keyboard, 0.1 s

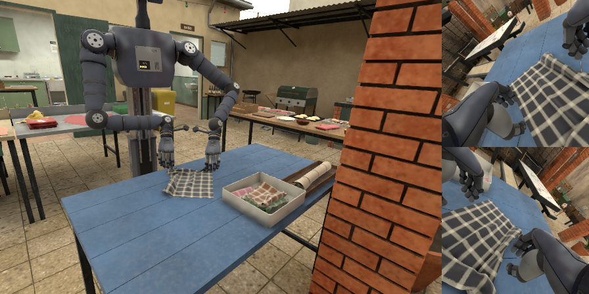R -232 452 1022, 0 100 -5, 23 -5 -97, 23, tips 15 27 124, 21 65 125, 4 65 125, -13 66 122, -27 68 110. L -38 454 1020, 0 100 -5, 6 5 100, 45, tips 15 -17 124, 21 -76 125, 4 -76 125, -13 -77 121, -27 -79 109. Base. Camera 529, 1 32 95, 100 -4 0

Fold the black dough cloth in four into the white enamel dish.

R> f6 w2 q1 x23 thumb 1 13 -4 index -1 -7 -2 middle 1 -3 -1 L> f8 s1
